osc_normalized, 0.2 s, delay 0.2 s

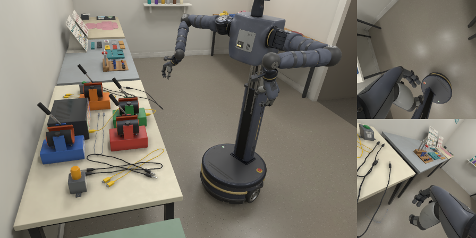R 340 -497 931, 10 0 -99, -4 -100 0, 28, tips 15 25 124, 24 68 125, 6 68 126, -10 40 66, -21 39 60. L 440 371 1133, -24 -63 -74, 13 -78 62, 28, tips 15 -26 124, 24 -69 125, 7 -68 125, -10 -40 66, -22 -39 59. Base. Camera 1494 999 1711, -56 -65 -52, -77 64 4

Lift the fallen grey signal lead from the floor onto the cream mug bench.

[-0.116, -0.056, -0.078, 0.000, 0.000, 0.000, 0.41, 0.000, 0.000, 0.000, 0.000, 0.000, 0.000, 0.000, 0.000, 0.000, 0.000, 0.000, 0.000, 0.000, 0.000, 0.000, 0.000, 0.000, 0.000, 0.000, 0.000, 0.000, 0.43, 0.000, 0.000, 0.000, 0.000, 0.000, 0.000, 0.000, 0.000, 0.000, 0.000, 0.000, 0.000, 0.000, 0.000, 0.000, 0.000, 0.000, 0.000]
